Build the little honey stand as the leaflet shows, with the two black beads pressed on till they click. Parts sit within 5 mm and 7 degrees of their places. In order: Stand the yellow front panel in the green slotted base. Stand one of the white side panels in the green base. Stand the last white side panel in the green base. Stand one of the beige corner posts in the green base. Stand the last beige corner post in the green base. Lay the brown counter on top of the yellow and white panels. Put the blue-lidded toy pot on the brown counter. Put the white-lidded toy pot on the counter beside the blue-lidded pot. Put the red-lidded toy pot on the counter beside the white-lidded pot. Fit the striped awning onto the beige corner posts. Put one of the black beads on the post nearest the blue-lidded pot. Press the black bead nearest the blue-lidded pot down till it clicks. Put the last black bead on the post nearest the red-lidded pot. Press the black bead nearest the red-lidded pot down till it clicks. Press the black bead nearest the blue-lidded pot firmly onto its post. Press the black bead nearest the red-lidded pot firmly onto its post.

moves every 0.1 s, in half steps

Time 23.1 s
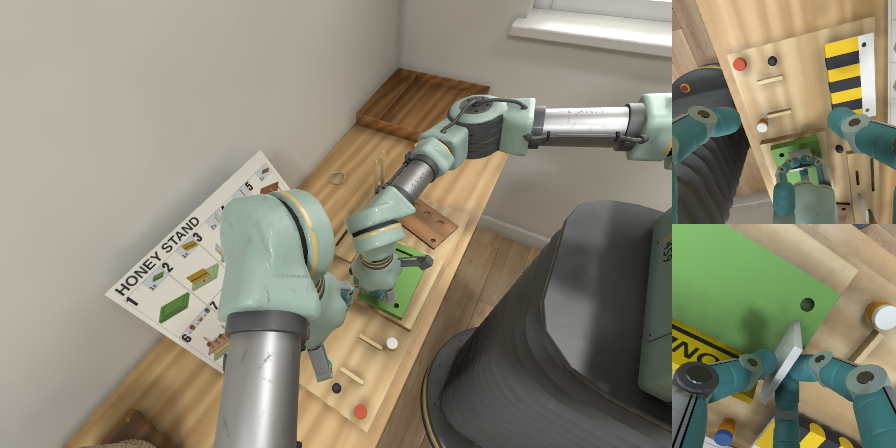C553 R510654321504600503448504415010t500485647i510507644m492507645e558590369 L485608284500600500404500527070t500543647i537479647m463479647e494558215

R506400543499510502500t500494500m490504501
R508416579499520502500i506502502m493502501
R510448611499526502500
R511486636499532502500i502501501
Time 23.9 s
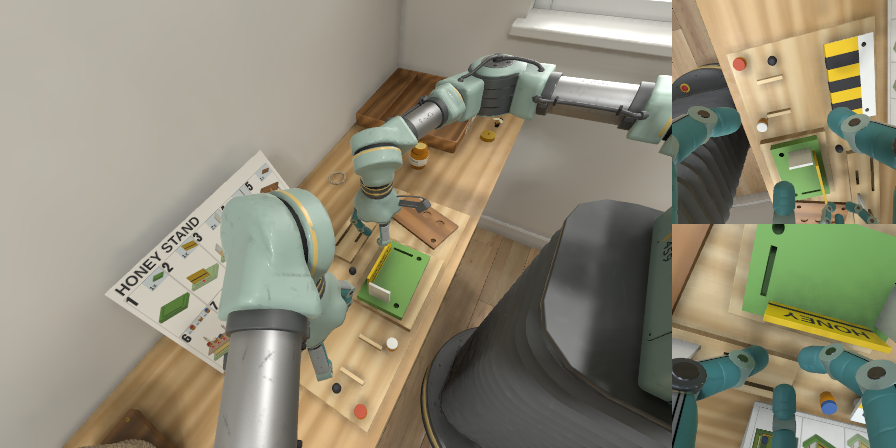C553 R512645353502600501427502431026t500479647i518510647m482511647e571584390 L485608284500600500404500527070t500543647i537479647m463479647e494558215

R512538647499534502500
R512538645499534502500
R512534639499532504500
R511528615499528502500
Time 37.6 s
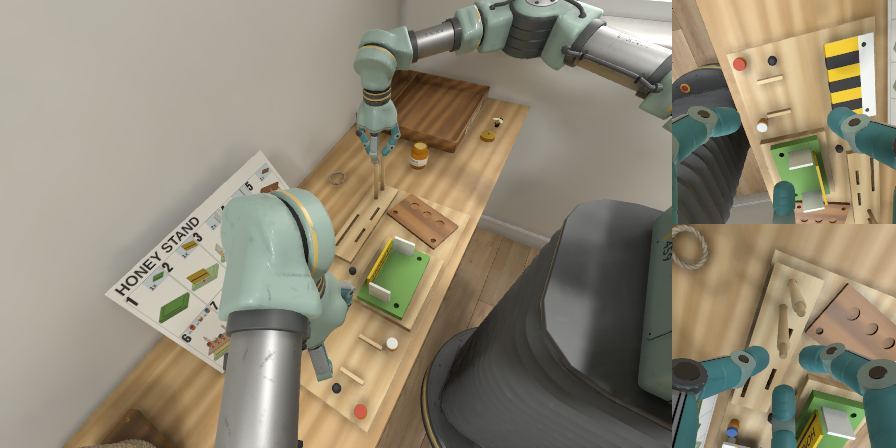C553 R515631403500600500574499433026t500479647i518510647m481510646e586564404 L485608284500600500404500527070t500543647i537479647m463479647e494558214

hold
hold
R502498501
R502498501
hold
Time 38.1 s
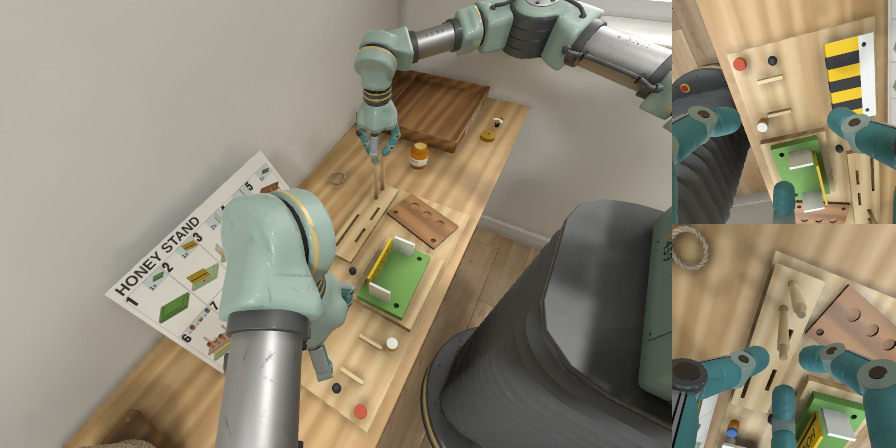C553 R515631403500600500574500433026t500479647i518510647m481510646e586564404 L485608284500600500404500527070t500543647i537479647m463479647e494558214

R502500499
R502514499
R501532498
R501552498
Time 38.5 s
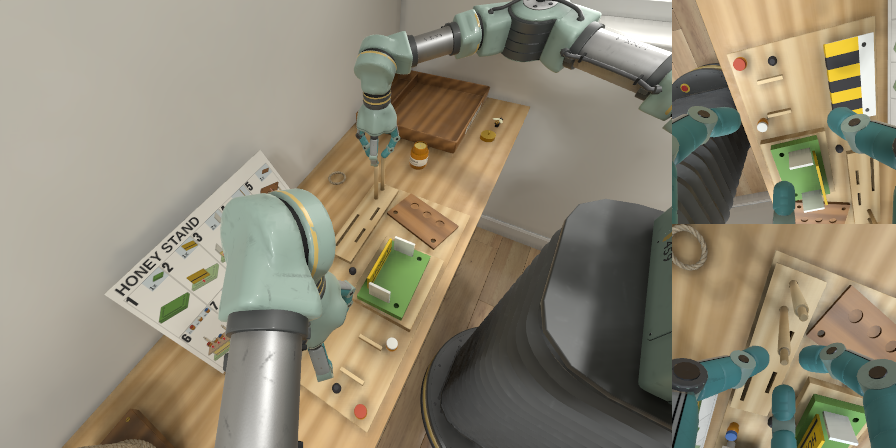C553 R515634403500600500574500433026t500479647i518510647m481510646e586565404 L485608284500600500404500527070t500543647i537479647m463479647e494558214

R501564498t500504500i496498500m503498500
R502564499t500505500m504498500
R502554499t500505500i496498500m504498500
R502536499t500505500i496497500m504498500
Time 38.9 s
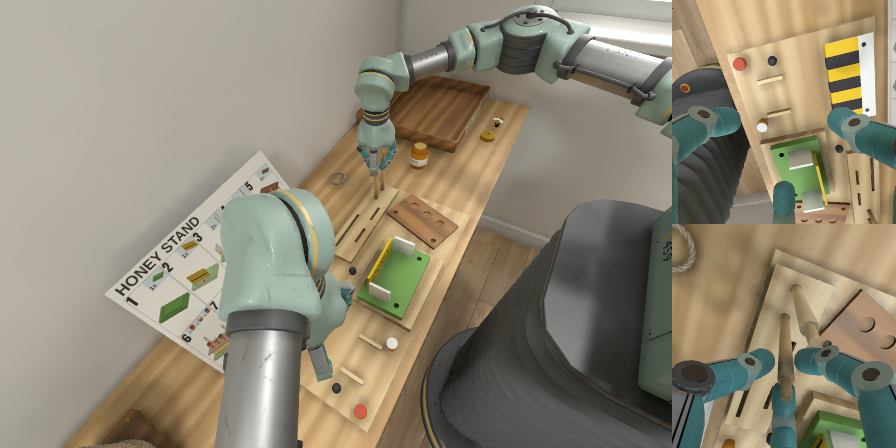C553 R515643403500600500574500433018t500484647i515509647m485509646e585571404 L485608284500600500404500527070t500543647i537479647m463479647e494558214

Rt500505500i496497500m504498500
R504508499t500505500i496497500m504498500
Rt500505500i495497500m504498500
Rt500505500i495498500m504498500
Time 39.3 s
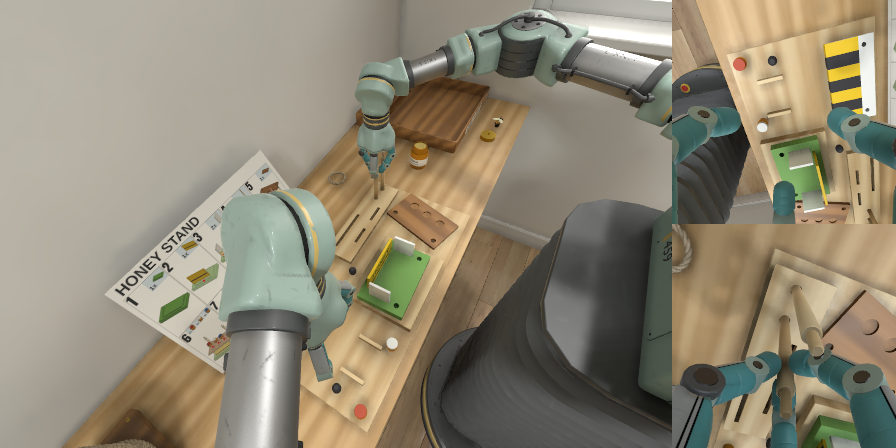C553 R515645403500600500574500433009t500489647i511506647m488507647e585573404 L485608284500600500404500527070t500543647i537479647m463479647e494558214

Rt500503498i495497497m505497497
Rt500509494i487493491m513493492
Rt500514490i480489485m520489486
Rt500515491i480489486
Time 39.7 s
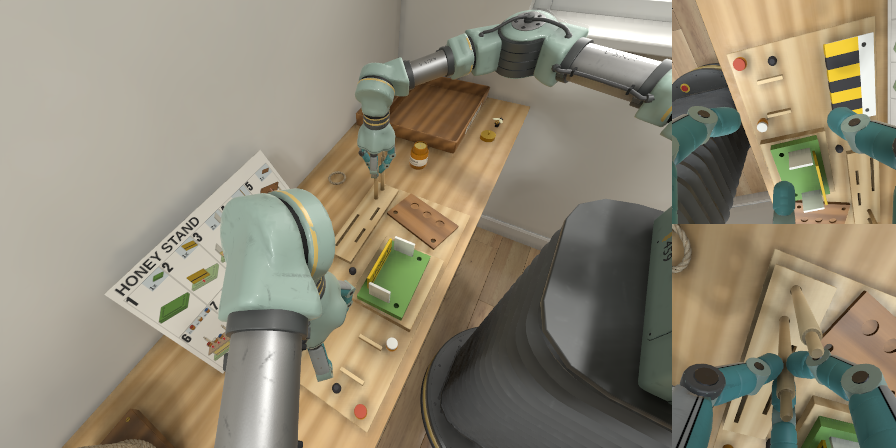C553 R515646403500600500574500433006t500491645i510505646m489506646e585573404 L485608284500600500404500527070t500543647i537479647m463479647e494558214

R502496499m519489487
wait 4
R502496499
hold
hold
R502474499
R505450495500498500500
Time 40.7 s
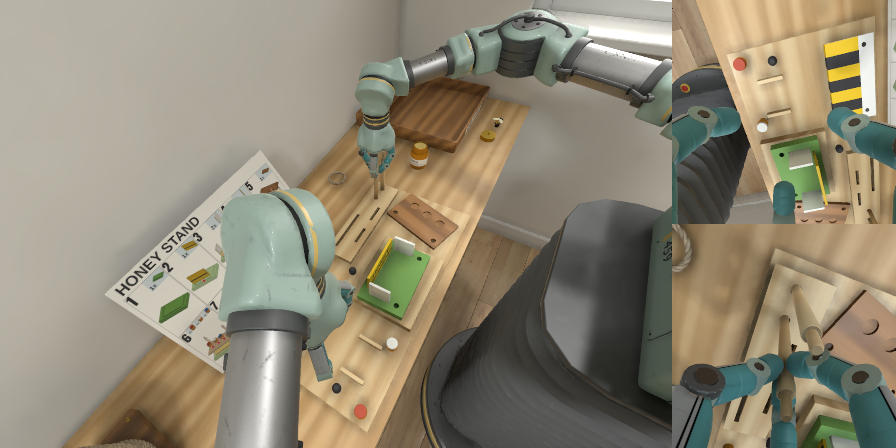C553 R515645402500600500574500433006t500491645i510505646m489506646e585573404 L485608284500600500404500527070t500543647i537479647m463479647e494558214

R515426471500492500500
R527414441500484500500
R539416407500476500500
R550422385500472500500
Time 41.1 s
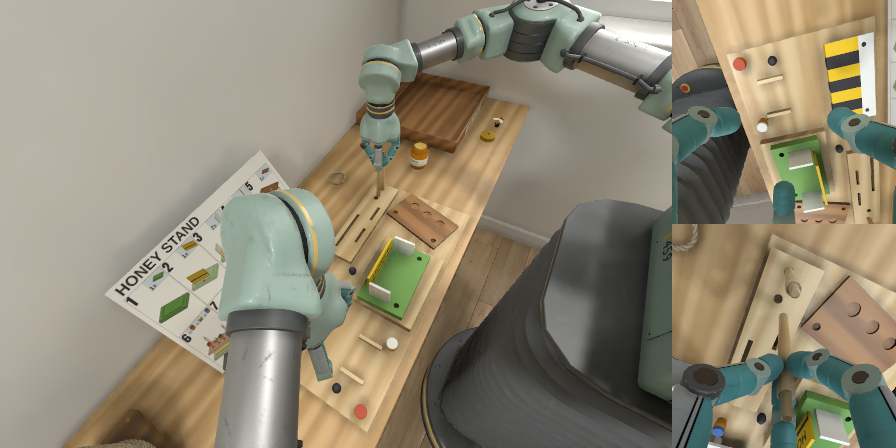C553 R517633396500600500578500438006t500491645i510505646m489506646e587565405 L485608284500600500404500527070t500543647i537479647m463479647e494558214

R553430372500468500500
R555432368498466499500
R555434368498464499500
R555434366498464499500
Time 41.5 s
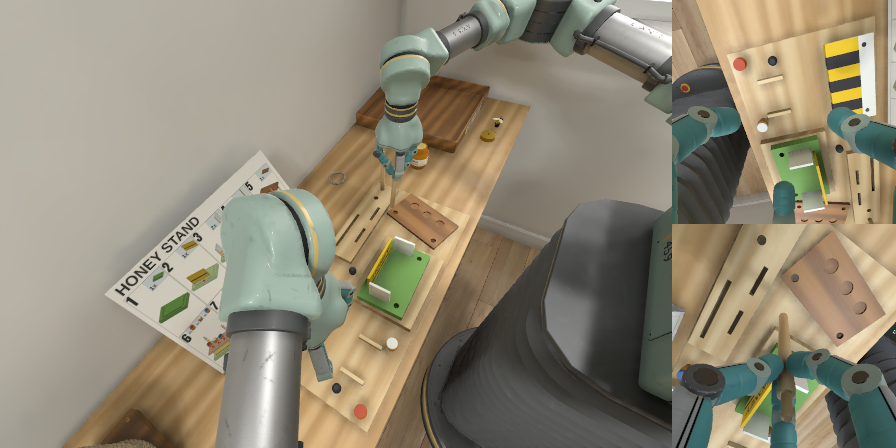C553 R525623376499600500588501452006t500491645i510505646m489506646e589557405 L485608284500600500404500527070t500543647i537479647m463479647e494558214

R558440365501464498500
R555450366500466500500
R552482378501468498500
R544520396498472499500
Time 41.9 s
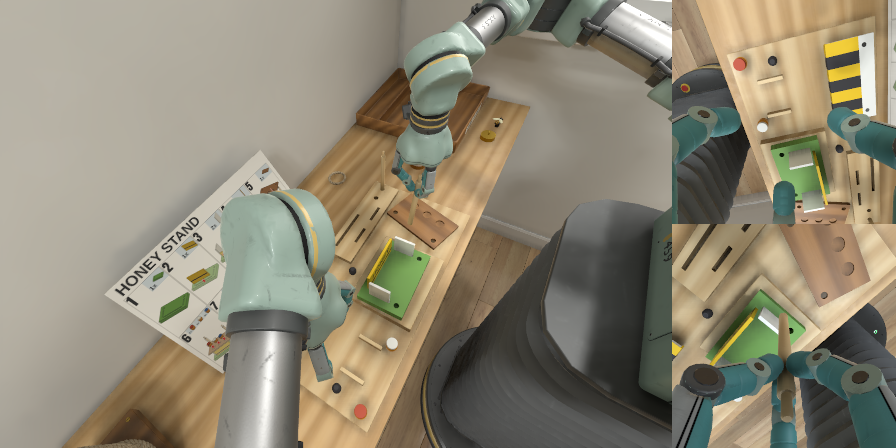C553 R533615355499600501595501470006t500491645i510505646m489506646e586551401 L485608284500600500404500527070t500543647i537479647m463479647e494558214

R533560428498480499500
R521586456498488499500
R512588481t500513493i480490487m520490487
R509576492
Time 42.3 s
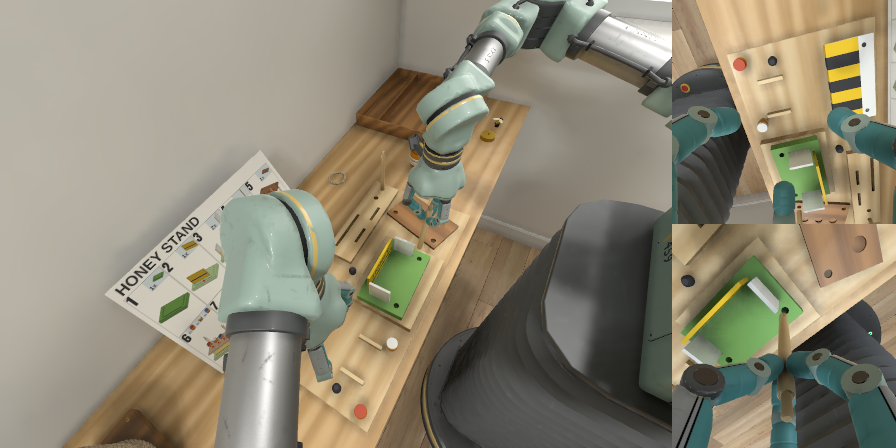C553 R536626346500600500598500478006t500491645i510505646m489506646e581558399 L485608284500600500404500527070t500543647i537479647m463479647e494558215

R505550497
hold
hold
hold
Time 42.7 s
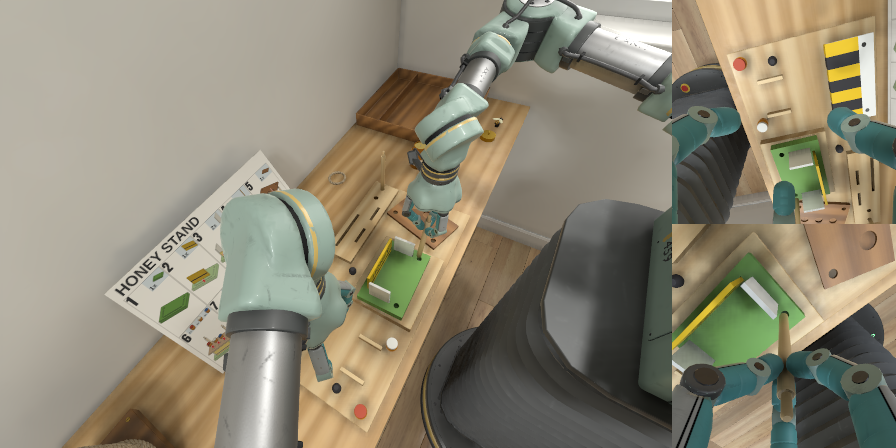C553 R537632345500600500598500478006t500491646i510505646m489506646e580563399 L485608284500600500404500527070t500543647i537479647m463479647e494558214

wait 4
R504498501
hold
hold
R502502501498500499500
R502506501499500498500
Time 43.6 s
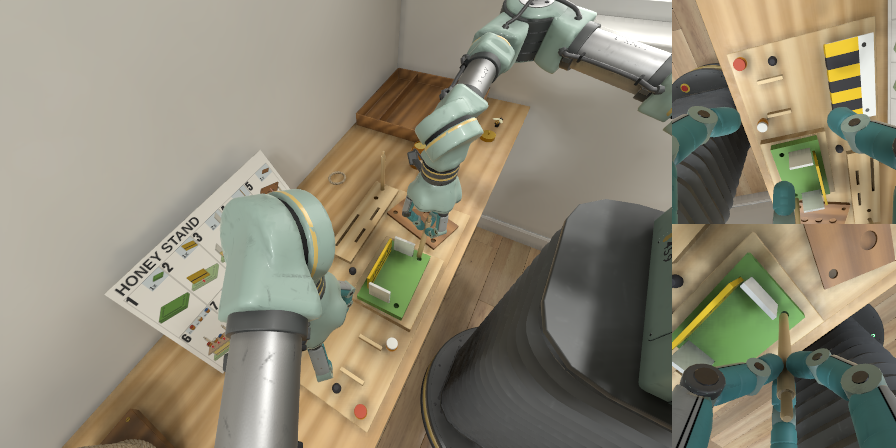C553 R537633345500600500598500478006t500491646i510505646m489506646e580563400 L485608284500600500404500527070t500543647i537479647m463479647e494558214

R502510501
R504510501
hold
R504502501
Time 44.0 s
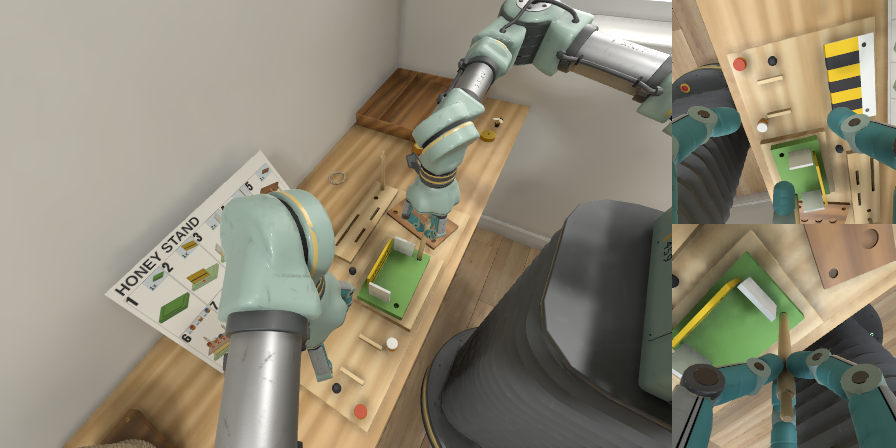C553 R537634345501600499598499478006t500491646i510505646m489506646e580564399 L485608284500600500404500527070t500543647i537479647m463479647e494558214

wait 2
R502500501
hold
R502504501
R502508501
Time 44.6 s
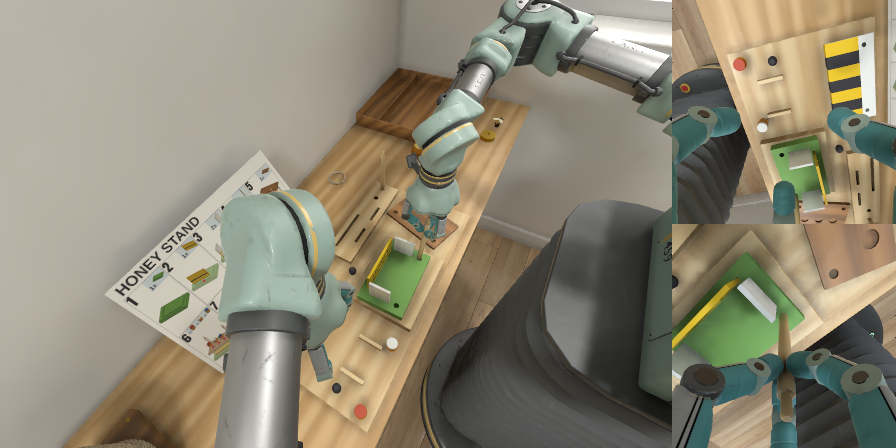C553 R537635346501600499598499478006t500491646i510505646m489506646e580565399 L485608284500600500404500527070t500543647i537479647m463479647e494558214

R502510501i479491486
R502512501
R504514499
R504514499
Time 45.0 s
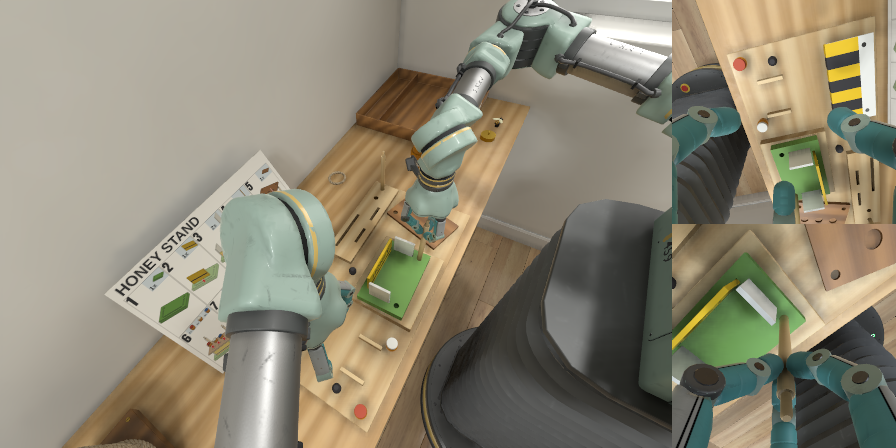C553 R536637346501600499598499478006t500491646i510505646m489506646e580566399 L485608284500600500404500527070t500543647i537479647m463479647e494558214

R504514499
R502512501
R502508501
R502504501
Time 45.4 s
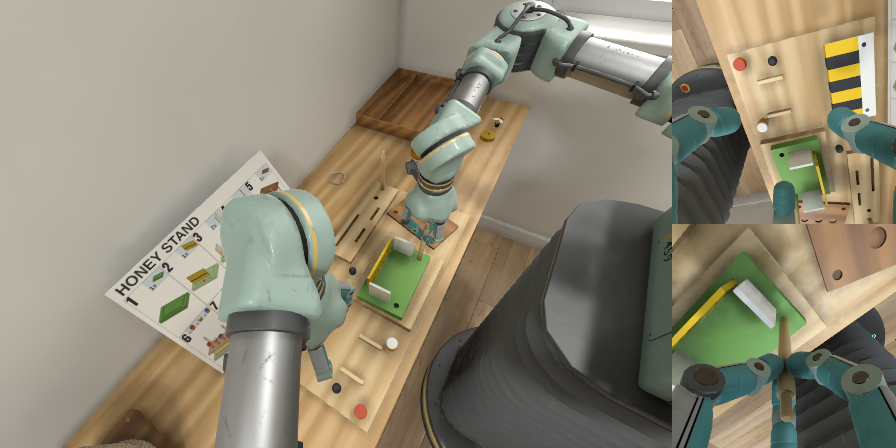C553 R536639345501600499598499478006t500491646i510505646m489506646e579568399 L485608284500600500404500527070t500543647i537479647m463479647e494558214

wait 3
R504498501t500509495i484493490m516492490
Rt500503498i494497497m506497497
R504496501t500499500i501500500m499500500
R502492501t500498500i502501500m498501500
R502474501t500497500i502502500m497502500
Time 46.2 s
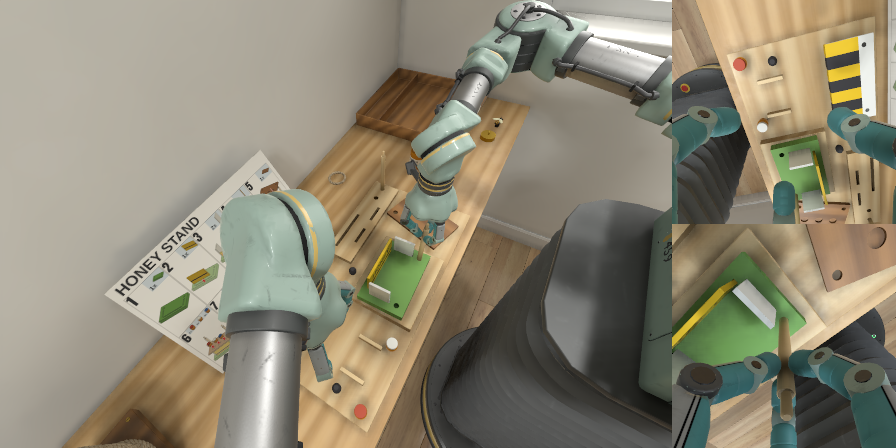C553 R537639345501600499598499478010t500488646i512506646m487507646e579568399 L485608284500600500404500527070t500543647i537479647m463479647e494558214

R502452501t500496500i503502500m497502500
R501418504t500491500i507504500m493504500
R501396513t500495500i504502500m497502500
R492390541t500495500i504503500m497502500
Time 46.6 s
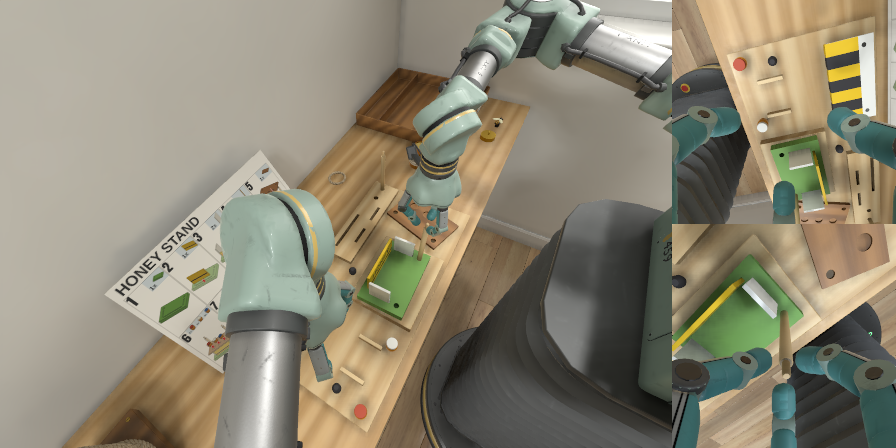C553 R536627347501600499598499478023t500481646i517509646m483510646e581561400 L485608284500600500404500527070t500543647i537479647m463479647e494558214

R486404571
R479440602
R473476623
R472508633
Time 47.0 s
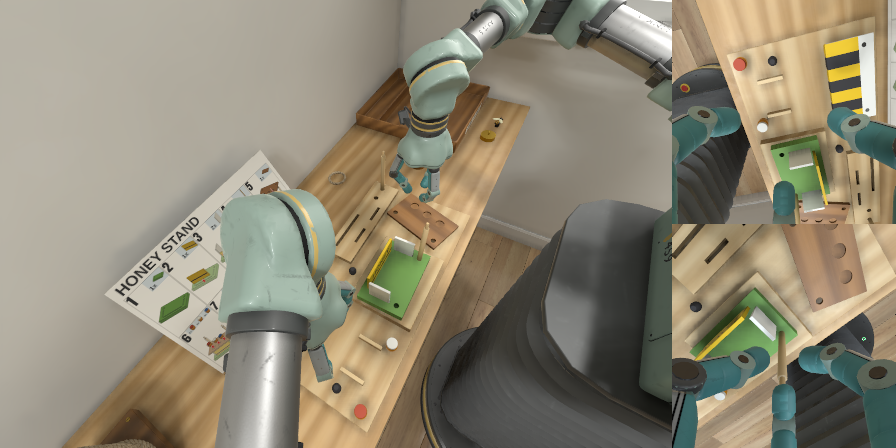C553 R532619361501600499598498478025t500480646i518511646m482510646e587553403 L485608284500600500404500527070t500543647i537479647m463479647e494558214

R469524637
R469530637501500502500
R469532639
R471532637
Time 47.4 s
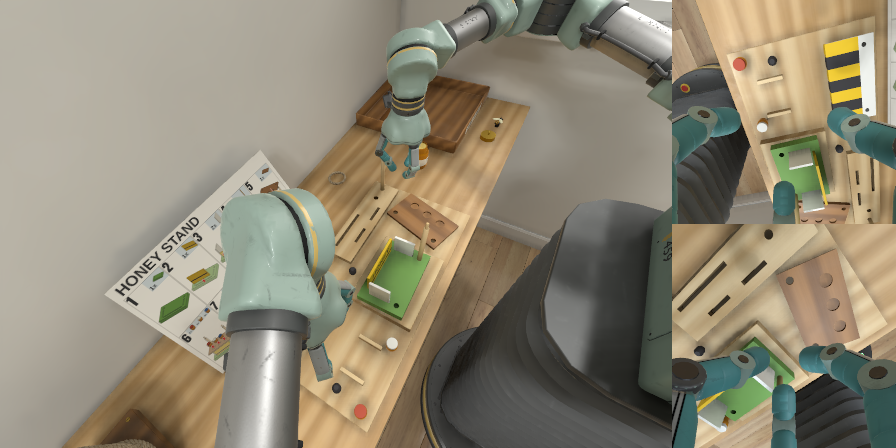C553 R527623383501600499598499478026t500480646i518511646m482510646e592556407 L485608284500600500404500527070t500543647i537479647m463479647e494558214

R471534637
R472534633
R472532625
R477524604
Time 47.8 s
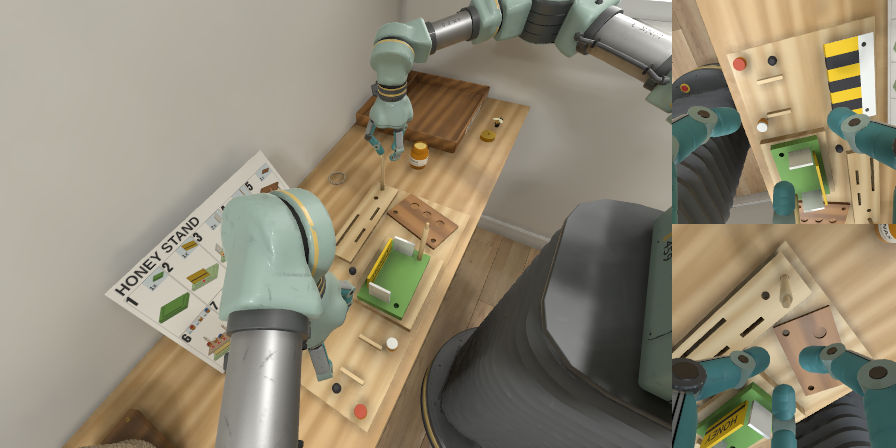C553 R522629403501600499598499478026t500480646i518511646m482510646e593560408 L485608284500600500404500527070t500543647i537479647m463479647e494558214

R484518577
R491510547
hold
hold
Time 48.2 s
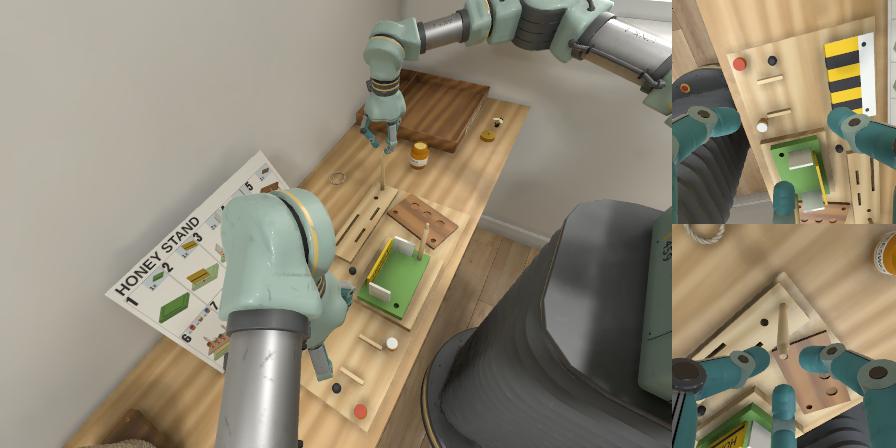C553 R520631411501600499598499478026t500480646i518511646m482510646e591562407 L485608284500600500404500527070t500543647i537479647m463479647e494558214

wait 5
R503496497
hold
hold
hold
R502514499
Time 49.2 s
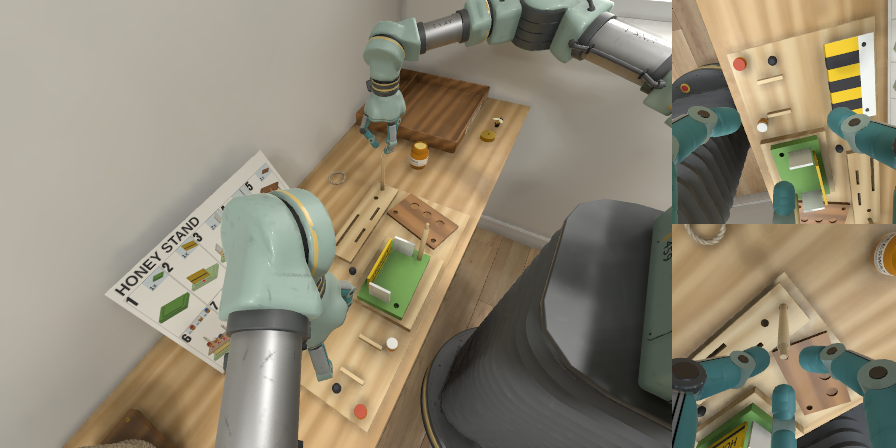C553 R520631411500600500598500478026t500480646i518511646m482510646e590562407 L485608284500600500404500527070t500543647i537479647m463479647e494558214

R501532496
R503554497
R503566497t500503500i497498500m503498500
R502564499i496498500m504498500
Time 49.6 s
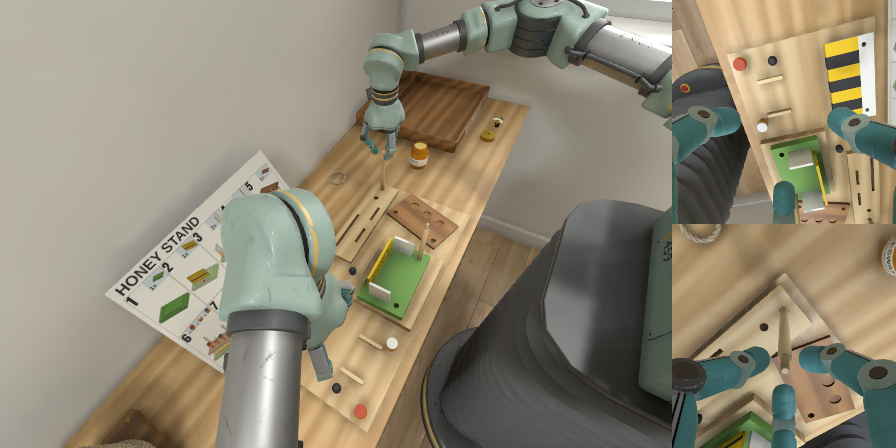C553 R520637411500600500598499478025t500480646i518510646m482510646e590566407 L485608284500600500404500527070t500543647i537479647m463479647e494558214

R502554499t500503501i496498500
R502536499t500503501i496497500m504498500
R502520499t500504500i496497500m504498500
Rt500505500i496497500m504498500
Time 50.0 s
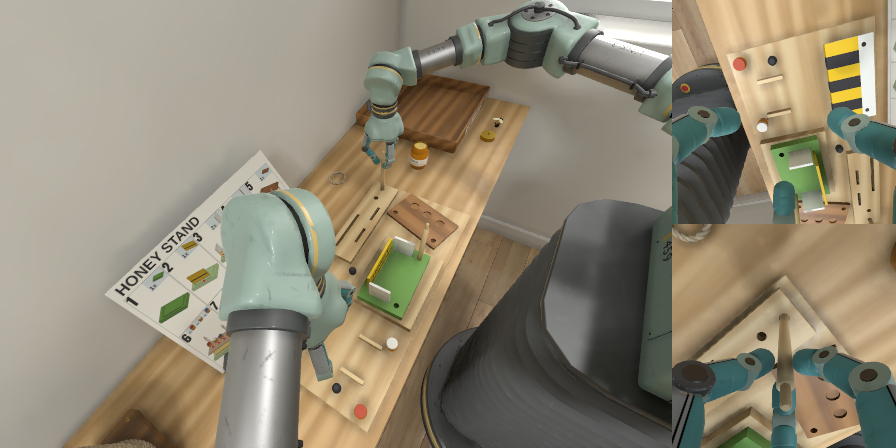C553 R520645411501600499598499478015t500484647i513508647m487508646e589571407 L485608284500600500404500527070t500543647i537479647m463479647e494558214

Rt500505500i496498500m504498500
Rt500505500i496498500m504498500
Rt500501499i498499499m501499499
Rt500506497i491495495m508495495
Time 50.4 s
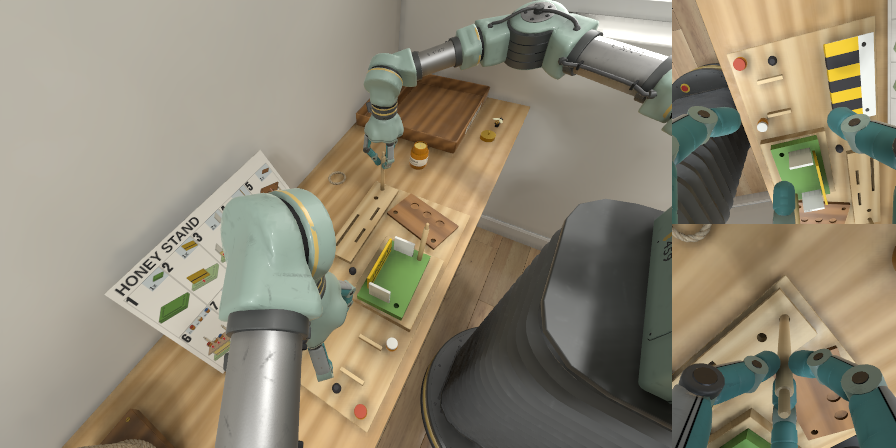C553 R520645411500600500598500478009t500488647i511506647m489507647e589571407 L485608284500600500404500527070t500543647i537479647m463479647e494558214

Rt500512493i484490489m516490489
Rt500516491i480488486m520489486
Ri481489487m519489487
hold
